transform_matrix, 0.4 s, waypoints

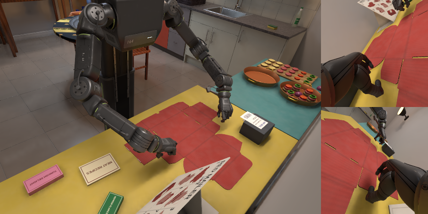R 543 -174 36, 4 19 -98, 20 96 19, 22, tips 13 16 91, 14 63 91, 5 37 62, -9 34 55, -18 33 50. L 555 196 37, 14 -12 -98, -75 63 -19, 24, tips 13 -14 91, 13 -63 91, 5 -37 63, -8 -34 56, -18 -33 50. Base. Camera 915 -619 718, -56 57 -61, 66 74 8
right matrix: -0.980 0.198 0.038 0.543 0.201 0.961 0.187 -0.174 0.001 0.191 -0.982 0.036; gripper: 0.022; thumb: 0.013 0.016 0.091; index: 0.014 0.063 0.091; middle: 0.005 0.037 0.062; ring: -0.009 0.034 0.055; little: -0.018 0.033 0.050
left matrix: -0.640 -0.755 0.145 0.555 -0.768 0.628 -0.124 0.196 0.003 -0.190 -0.982 0.037; gripper: 0.024; thumb: 0.013 -0.014 0.091; index: 0.013 -0.063 0.091; middle: 0.005 -0.037 0.063; ring: -0.008 -0.034 0.056; little: -0.018 -0.033 0.050
base: 0.000 0.000 0.000

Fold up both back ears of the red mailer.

right matrix: -0.981 0.193 0.037 0.544 0.196 0.963 0.187 -0.173 0.000 0.191 -0.982 0.026; gripper: 0.023; thumb: 0.013 0.015 0.090; index: 0.014 0.064 0.091; middle: 0.005 0.036 0.062; ring: -0.009 0.033 0.055
left matrix: -0.634 -0.760 0.145 0.555 -0.773 0.622 -0.122 0.196 0.003 -0.189 -0.982 0.026; gripper: 0.023; thumb: 0.013 -0.015 0.091; index: 0.013 -0.063 0.092; middle: 0.006 -0.037 0.062
